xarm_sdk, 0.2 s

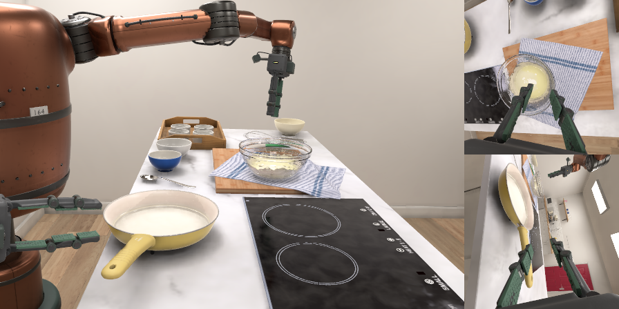R 498 -14 136, 28 95 -13, -3 15 99, 45. L 296 807 216, 8 -23 -97, -31 92 -24, 44. Camera 1104 -350 450, -62 73 -27, 75 66 4
right.set_servo_cartesian([498.1, -13.8, 135.9, 97.6, 4.2, 164.2])
right.set_gripper_position(277)
left.set_servo_cartesian([296.1, 807.0, 215.8, -166.0, 0.0, -161.1])
left.set_gripper_position(270)

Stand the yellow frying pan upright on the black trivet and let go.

finish()
